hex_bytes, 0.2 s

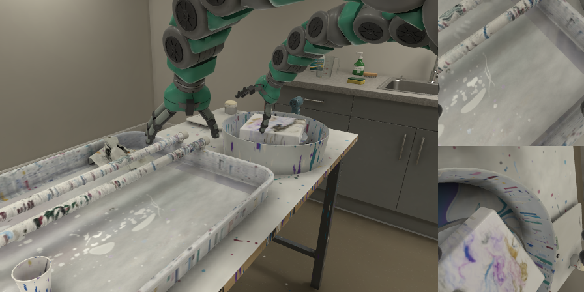R 116 312 1082, -37 79 49, -47 -62 63, 126, tips 0 -75 146, 12 74 147, -12 74 147. L -76 258 703, -14 87 47, 97 3 24, 126, tips 0 75 146, 12 -74 147, -12 -74 147. Camera 489, 1 38 93, 100 -2 0

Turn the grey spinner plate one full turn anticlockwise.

7DC7608EB800800800000800800800800800800800800800801801800800800800000800800800800800800800800800
